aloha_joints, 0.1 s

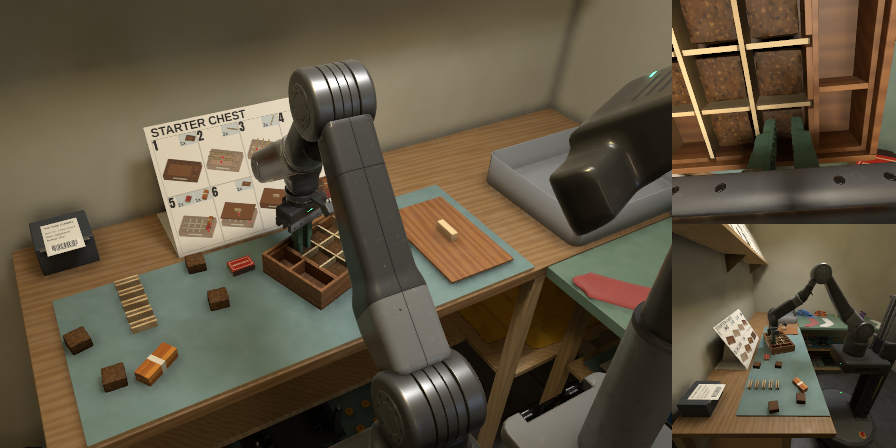R joints 2 52 74 0 54 -22, 627 -89 897, 0 0 -100, -33 94 0, 14. Torso joints 485. Base. Camera -312 363 1741, 69 -40 -60, -48 -88 2
[0.042, 0.899, 1.296, 0.000, 0.943, -0.381, 0.13, 0.485, 0.000, 0.000, 0.000]

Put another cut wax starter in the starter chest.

[0.042, 0.895, 1.297, 0.000, 0.948, -0.379, 0.13, 0.485, 0.000, 0.000, 0.000]
